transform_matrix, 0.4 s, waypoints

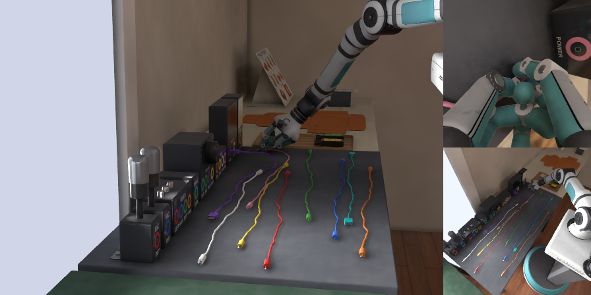R 651 -510 8, 68 1 -73, 23 -95 21, 14, tips 0 13 125, 9 -8 146, 4 13 147, 15 -11 104, 22 8 80. Base. Camera 361 1780 519, 19 -96 -21, -98 -19 0
matrix: 0.693 0.235 0.681 0.651 0.314 -0.950 0.008 -0.510 0.649 0.208 -0.732 0.008; gripper: 0.014; thumb: 0.000 0.013 0.125; index: 0.009 -0.008 0.146; middle: 0.004 0.013 0.147; ring: 0.015 -0.011 0.104; little: 0.022 0.008 0.080
base: 0.000 0.000 0.000

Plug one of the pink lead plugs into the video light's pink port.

matrix: 0.695 0.234 0.680 0.651 0.313 -0.950 0.007 -0.510 0.647 0.207 -0.733 0.004; gripper: 0.029; thumb: 0.000 0.028 0.101; index: 0.022 0.003 0.148; middle: 0.017 0.009 0.145; ring: 0.012 -0.017 0.093; little: 0.020 0.006 0.093
